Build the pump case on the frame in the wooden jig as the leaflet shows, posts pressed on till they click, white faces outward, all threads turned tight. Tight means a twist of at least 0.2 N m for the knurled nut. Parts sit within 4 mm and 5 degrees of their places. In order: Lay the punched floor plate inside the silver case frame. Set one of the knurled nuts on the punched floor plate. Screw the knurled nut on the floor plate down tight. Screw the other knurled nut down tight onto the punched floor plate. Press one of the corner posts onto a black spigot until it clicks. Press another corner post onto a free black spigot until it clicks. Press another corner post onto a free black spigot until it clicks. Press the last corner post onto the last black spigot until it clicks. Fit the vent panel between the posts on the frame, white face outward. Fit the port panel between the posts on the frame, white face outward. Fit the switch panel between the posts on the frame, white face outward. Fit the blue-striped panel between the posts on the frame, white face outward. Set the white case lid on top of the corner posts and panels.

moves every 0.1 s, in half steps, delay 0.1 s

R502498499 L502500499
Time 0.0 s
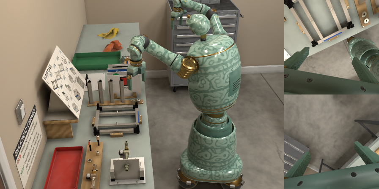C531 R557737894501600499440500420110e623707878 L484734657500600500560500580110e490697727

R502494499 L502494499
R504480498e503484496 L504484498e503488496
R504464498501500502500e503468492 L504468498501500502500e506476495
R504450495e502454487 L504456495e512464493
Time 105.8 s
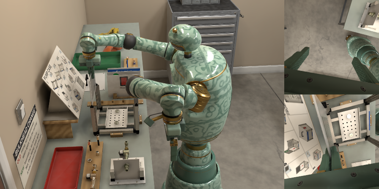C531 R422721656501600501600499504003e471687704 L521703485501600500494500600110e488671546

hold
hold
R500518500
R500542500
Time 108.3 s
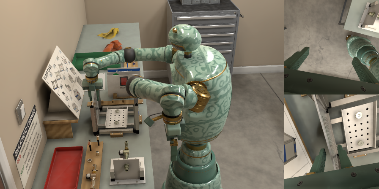C531 R422755656501600500600499504031e470708709 L521703485501600500494500600110e488671546

R506420515500492500500
R513438550500474500500
R520464585502456499500
R525484607502446499500
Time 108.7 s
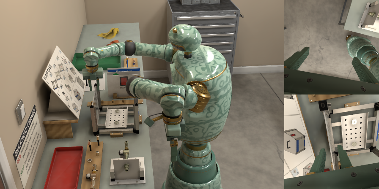C531 R424742666500600501598499522031e473700717 L521703485501600500494500600110e488671546

R526494613500444500500
R527500612500442500500
R527500612502442499500
R526498613502442499500
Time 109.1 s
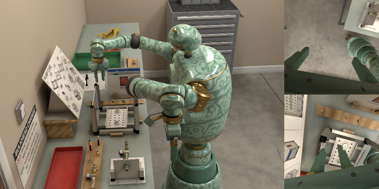C531 R429741689500600501580500560031e483697737 L521703485501600500494500600110e488671546

R526500613502442499500
R527500612502442499500
R527502612502442499500
R525504611502442499500
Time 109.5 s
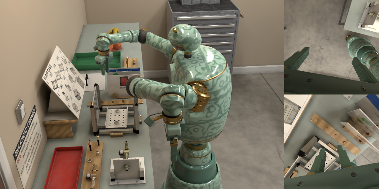C531 R435742713500600501548500588031e496696752 L521703485501600500494500600110e488671546

R525512611501442497500
R525520609501442497500
R524524602500446500500
R521522584500456500500
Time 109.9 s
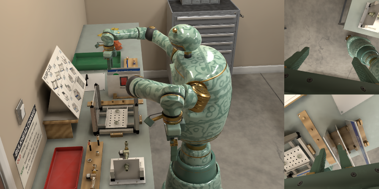C531 R440745736500600500509500600031e508697760 L521703485501600500494500600110e488671546

R514518561502468499500
R508512532502482499500
hold
hold
